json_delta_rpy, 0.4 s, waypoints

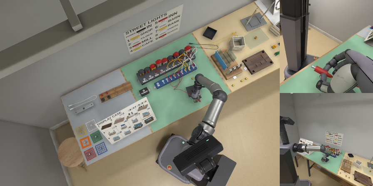R 175 -453 43, -55 14 -82, 24 97 0, 1, tips 14 28 90, 16 47 92, 6 37 52, -8 36 48. Base. Camera 249 46 1687, 22 -18 -96, -84 -53 -9

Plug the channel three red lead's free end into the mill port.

{"arm": {"position": {"x": 53.8, "y": 5.7, "z": 69.9}, "rotation": {"roll": -3.8, "pitch": -18.5, "yaw": -5.4}, "grip": 0.00, "thumb": {"thumb_x": 2.0, "thumb_y": 14.0, "thumb_z": -7.0}, "index": {"index_x": 3.0, "index_y": -13.0, "index_z": -8.0}, "middle": {"middle_x": 0.0, "middle_y": 0.0, "middle_z": -0.1}, "ring": {"ring_x": 0.0, "ring_y": 1.1, "ring_z": -1.1}}}
